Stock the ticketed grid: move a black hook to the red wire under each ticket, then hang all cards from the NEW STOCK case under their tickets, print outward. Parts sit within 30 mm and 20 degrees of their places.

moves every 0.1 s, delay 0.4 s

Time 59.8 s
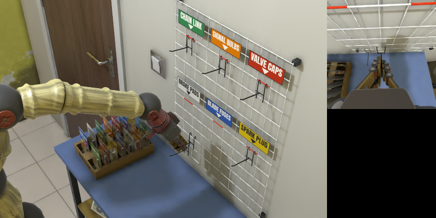C540 R513754505538588529561500421001e400657438

R517472489
R515480497499500500500
R511488502
R507493503
R502496501
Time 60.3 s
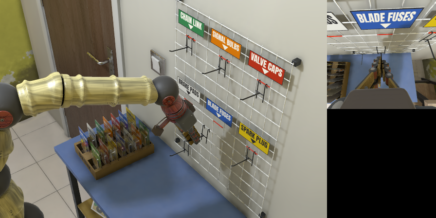C540 R522737495534590527561500421001e401656438

hold
hold
hold
R504498502
R508498505
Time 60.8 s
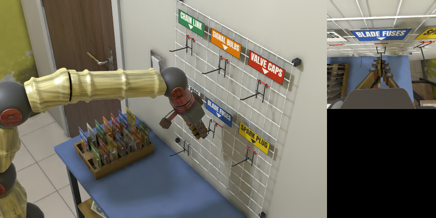C540 R526732496534590526561500421001e405656439

R510498506
R509499506
R504501503
R500504500
R499506498501500499500
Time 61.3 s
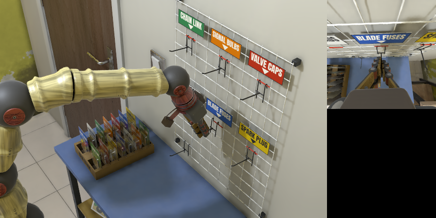C540 R529732498534590526561500421001e409656441

R499507498501500499500
R500507498501500499500
R500505499
hold
R499500499
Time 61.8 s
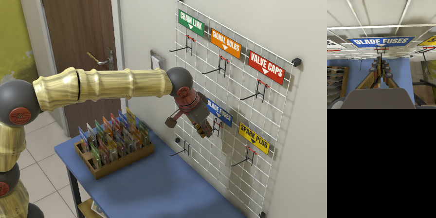C540 R530735499535590527561500421001e410657441

hold
hold
R499498498500500500525
hold
hold
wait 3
